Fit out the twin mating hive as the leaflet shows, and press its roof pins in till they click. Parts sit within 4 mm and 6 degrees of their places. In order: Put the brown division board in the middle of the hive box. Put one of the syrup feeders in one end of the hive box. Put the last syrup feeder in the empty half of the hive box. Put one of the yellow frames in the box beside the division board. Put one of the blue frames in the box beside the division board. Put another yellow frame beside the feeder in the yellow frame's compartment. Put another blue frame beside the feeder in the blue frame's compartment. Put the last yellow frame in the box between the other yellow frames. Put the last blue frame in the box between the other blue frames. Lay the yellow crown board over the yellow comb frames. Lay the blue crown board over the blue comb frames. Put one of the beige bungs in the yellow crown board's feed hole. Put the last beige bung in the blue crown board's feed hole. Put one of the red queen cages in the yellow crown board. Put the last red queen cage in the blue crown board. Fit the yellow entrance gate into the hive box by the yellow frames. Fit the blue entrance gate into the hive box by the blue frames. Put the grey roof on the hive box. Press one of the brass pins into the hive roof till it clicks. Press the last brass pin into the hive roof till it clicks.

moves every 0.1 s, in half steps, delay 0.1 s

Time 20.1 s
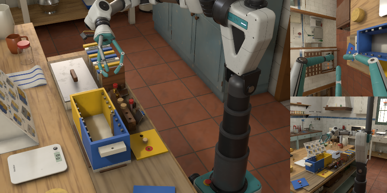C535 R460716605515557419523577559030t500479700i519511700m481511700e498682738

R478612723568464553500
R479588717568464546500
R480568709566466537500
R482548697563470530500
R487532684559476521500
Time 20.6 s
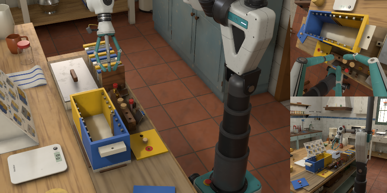C535 R455738654506591459483541589030t500479700i519511700m481511700e511674750

R492518667552480516500
R497508648547482512500
R499500627540486507500
R500494603534488505500
R502492579527492502500
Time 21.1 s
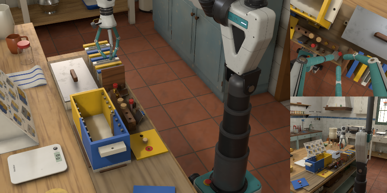C535 R453741688501600491469509595030t500479700i519511700m481511700e518669755

R504492555520494503500
R504494532
hold
hold
R503498498502500499500
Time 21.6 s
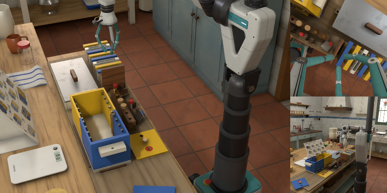C535 R453741696500600500466500594030t500479700i519511700m481511700e520668756

hold
hold
R503508498
R503522498
R506544498
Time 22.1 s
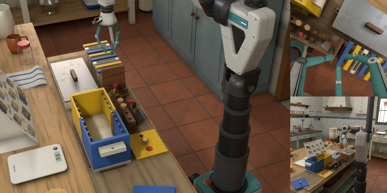C535 R453742696500600500467500594030t500479700i519511700m481511700e519668756

R506560498
R509572498502498499500
R506576498
R506574498
R506568498500498500500
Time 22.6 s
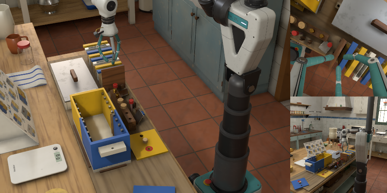C535 R454757696501600501466500594030t500479700i519511700m481511700e518670755

R507554500
R506538498
R503520498
hold
hold
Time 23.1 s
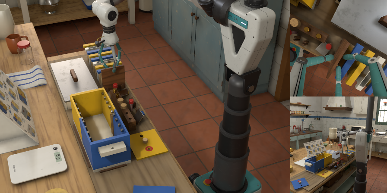C535 R454766696501600501465500594030t500479700i519511700m481511700e517671754

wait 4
R502496499
hold
hold
R503496498t500506500i495498500m505498500
hold
R503496498t500506500i495497500m505497500
Rt500506500i496497500m504497500
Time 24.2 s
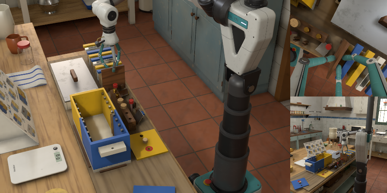C535 R454766696501600501465500594019t500485700i514508700m486508700e517672754

Rt500506500i496497500m504497500
Rt500506500i496497500m504497500
Rt500501500i499500500m505497500
Rt500500499m505497499
Rm506496499
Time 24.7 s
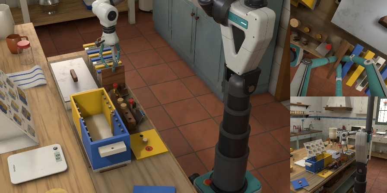C535 R454765696501600501465500594011t500488700i511507700m491506700e517672754

Rt500506498i496497498m504497498
Rt500514496i487492495m511492495
Rt500521492i479487490m518487490
Rt500522491i480486490m520484489
Ri483486491m519483489
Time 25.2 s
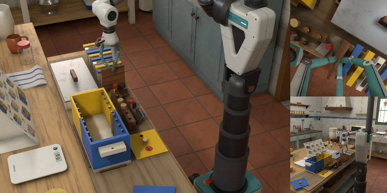C535 R454766696501600501465500594003t500490699i505506698m496506698e517672754

Rt500520492i484485491
Rm518482489
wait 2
R502482499i485484492m517482490
R502464499
R502442496m516481490
R501426492
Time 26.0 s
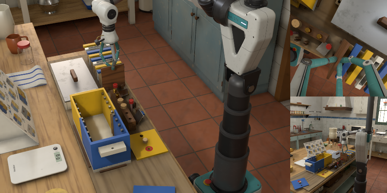C535 R454761696501600501465500594003t500490699i505505698m496505698e517671754

R494404472
R485390451i486484492m516481490
R475386418
R469392393
R469404373i487484492m515481490
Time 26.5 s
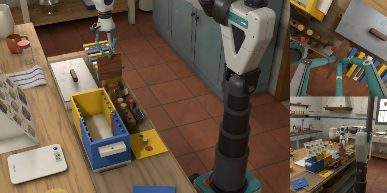C535 R450740684501600500465500594002t500489699i505504698m496504698e509675749

R470414365501500502500
R477428367
R483440369
R487450361i488484493m514481491e424492397
R492458350e429464393
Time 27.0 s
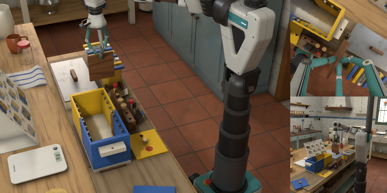C535 R444725656501600501465500594002t500489699i505504698m496504698e489681726

R496466340e437442394
R504476336i489484493m513480491e444442387
R512492335e454462387
R519504337e462486383
R524516346497500502500e470502387
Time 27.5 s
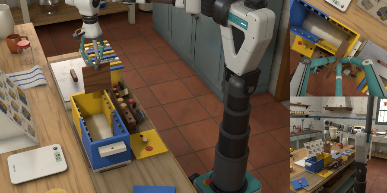C535 R444722621501600501465499594002t500488699i505503698m496503698e476671699

R527522364
R525520398t500523491i490485493m512480491
R519514430
R512508466
R506502485i491484493
